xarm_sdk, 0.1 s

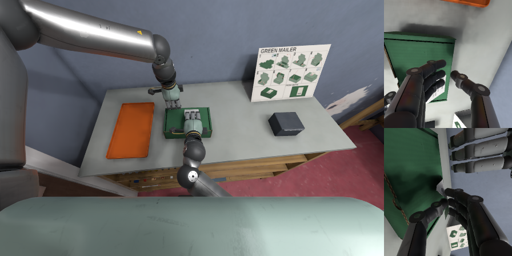R 522 0 952, 93 2 -36, 36 0 93, 0, tips 0 -9 144, 23 3 146, 0 5 147, -23 3 145. L 599 86 958, 21 -6 -98, 98 5 20, 9, tips 0 14 145, 23 -13 147, 0 -13 146, -23 -13 146. Base. Head 0 57. Camera 124 2 1464, 54 0 -84, 0 -100 0
right.set_servo_cartesian([521.6, -0.5, 952.2, 110.8, -0.4, 91.4])
right.set_gripper_position(0)
right.move_thumb(0.0, -8.7, 144.3)
right.move_index(23.0, 2.6, 145.6)
right.move_middle(0.0, 5.4, 146.7)
right.move_ring(-23.0, 3.2, 145.2)
left.set_servo_cartesian([599.3, 86.4, 957.9, 168.3, 3.9, 92.2])
left.set_gripper_position(62)
left.move_thumb(0.0, 14.2, 144.8)
left.move_index(23.0, -12.6, 146.7)
left.move_middle(0.0, -12.8, 146.3)
left.move_ring(-23.0, -12.6, 146.5)
base.move(0.0, 0.0, 0.0)
head.move(0.0, 56.9)

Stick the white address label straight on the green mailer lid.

right.set_servo_cartesian([514.5, -2.4, 940.4, 110.7, -0.4, 91.5])
right.move_thumb(0.0, -4.0, 141.7)
right.move_index(23.0, 2.7, 145.9)
right.move_middle(0.0, -0.6, 144.7)
right.move_ring(-23.0, 2.7, 144.4)
left.set_servo_cartesian([600.4, 47.8, 954.1, 168.3, 1.9, 92.2])
left.set_gripper_position(60)
left.move_thumb(0.0, 13.9, 145.0)
left.move_index(23.0, -12.5, 146.7)
left.move_middle(0.0, -13.3, 146.8)
left.move_ring(-23.0, -12.6, 146.6)
base.move(-0.2, 0.0, 0.0)
